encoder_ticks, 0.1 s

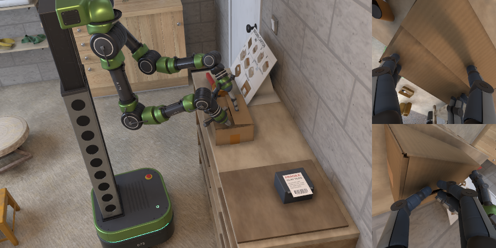R joints 28 1 115 11 -83 -118, 526 -323 125, 43 58 -69, -37 82 45, 10, tips 0 -13 145, 12 14 147, -12 14 147. L joints -38 34 72 16 -68 156, 572 -206 122, 1 -2 -100, 47 -88 2, 126, tips 0 76 145, 12 -74 147, -12 -74 146. Torso joints 669. Base. Camera 37 -1640 1193, 18 77 -61, 96 -28 -8
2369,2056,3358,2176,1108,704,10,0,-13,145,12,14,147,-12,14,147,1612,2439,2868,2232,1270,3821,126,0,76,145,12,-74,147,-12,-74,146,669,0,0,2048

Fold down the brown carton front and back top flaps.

2370,2064,3359,2174,1094,704,33,0,-36,150,12,14,147,-12,14,147,1611,2449,2867,2228,1249,3824,117,0,70,148,12,-74,146,-12,-74,146,668,0,0,2048
